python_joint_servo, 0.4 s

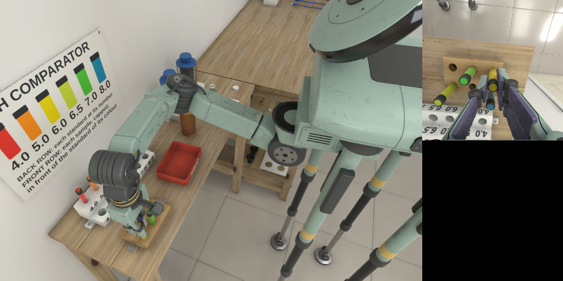R joints 6 107 -76 98 -70 102 -82, 564 349 89, -1 -1 -100, 4 100 -1, 14. Torso joints 581. Base. Camera 289 616 767, 19 -65 -73, -96 -27 -1
arm.servo_j([0.105, 1.868, -1.321, 1.709, -1.227, 1.772, -1.426])
arm.gripper.move(0.014)
torso.move(0.581)
base.move(0.000, 0.000, 0.000)

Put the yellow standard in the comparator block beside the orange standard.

arm.servo_j([0.150, 1.924, -1.246, 1.627, -1.175, 1.859, -1.509])
arm.gripper.move(0.000)
